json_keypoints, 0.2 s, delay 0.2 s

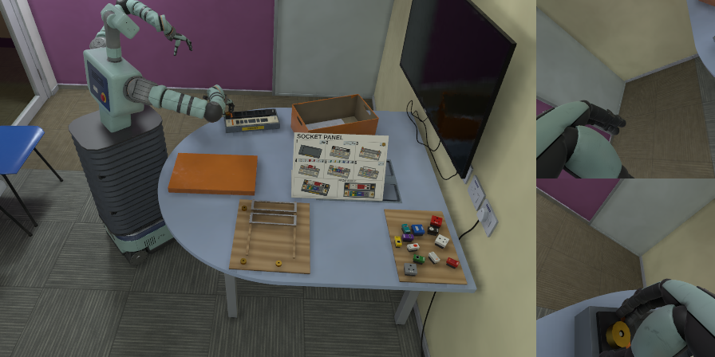R 533 -189 59, 0 -1 -100, 96 27 0, 38, tips 12 14 104, 20 65 106, 5 64 105. L 460 100 333, 0 0 -100, -100 0 0, 81, tips 13 10 103, 18 -89 104, 3 -89 105. Base. Camera -566 -1852 1419, 47 56 -68, 77 -63 2
{"right": {"points": [533.0, -188.0, 178.9, 505.0, -197.2, 59.0, 561.0, -181.5, 58.8], "thumb": [12.3, 13.6, 104.4], "index": [20.5, 64.7, 105.7], "middle": [5.5, 64.0, 105.1]}, "left": {"points": [459.9, 99.8, 452.5, 409.6, 100.0, 332.6, 510.2, 100.1, 332.5], "thumb": [12.7, 10.3, 103.3], "index": [17.8, -89.0, 104.3], "middle": [3.4, -89.5, 105.3]}, "base": [0.0, 0.0, 0.000]}

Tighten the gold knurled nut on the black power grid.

{"right": {"points": [533.7, -188.5, 180.2, 519.5, -214.3, 60.3, 548.9, -164.9, 60.0], "thumb": [12.3, 14.4, 104.2], "index": [20.5, 64.6, 105.8], "middle": [5.5, 63.9, 105.0]}, "left": {"points": [460.4, 100.4, 452.3, 410.0, 100.4, 332.4, 510.6, 100.6, 332.3]}, "base": [0.2, 0.1, 0.000]}
